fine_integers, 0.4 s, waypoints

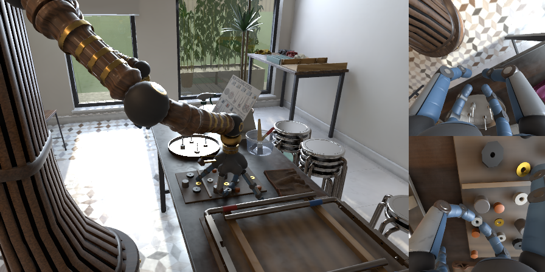R 660 -255 7, 0 0 -100, 74 67 0, 20, tips 0 -20 162, 141 0 162, 0 20 161, -140 0 163. L 397 289 109, 0 0 -100, -26 97 0, 40, tips 0 30 179, 30 0 179, 0 -30 179, -30 0 179. Base. Camera 306 -1192 685, 24 88 -40, 97 -26 1
66049,-25477,744,-12741,-28705,54,2001,0,-1964,16172,14057,-35,16216,21,1996,16146,-14010,9,16252,39679,28878,10896,4065,-31135,-16,4048,0,3037,17901,2970,-1,17898,5,-2972,17896,-2996,4,17897,0,0,0

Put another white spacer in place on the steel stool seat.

66062,-25394,3522,-12746,-28707,51,558,0,-1745,16026,12761,-36,17080,27,1684,15926,-12825,10,17099,39692,28881,10857,4255,-31213,16,4053,0,3008,17922,3016,-1,17907,5,-3017,17905,-3042,4,17907,-12,12,0
